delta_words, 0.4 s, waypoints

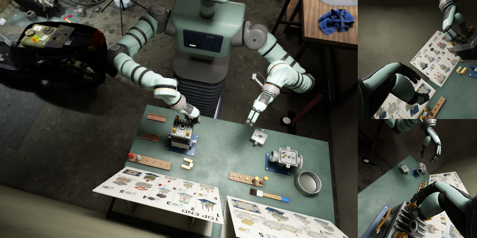R 41 763 393, 0 100 0, 92 0 -39, 8, tips 12 27 105, 20 48 106, 6 47 105. L 264 728 372, -23 90 -37, 46 43 78, 37, tips 12 -14 105, 17 -64 105, 4 -64 106. Base. Camera 969, -1 89 46, 100 1 0

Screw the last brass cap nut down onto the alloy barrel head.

R away 1 cw 51 close 8t503514496i499495498m499495497 L left 1 up 1 away 1 tipaway 0 open 1t500501500i500501500m500501500 B500499500
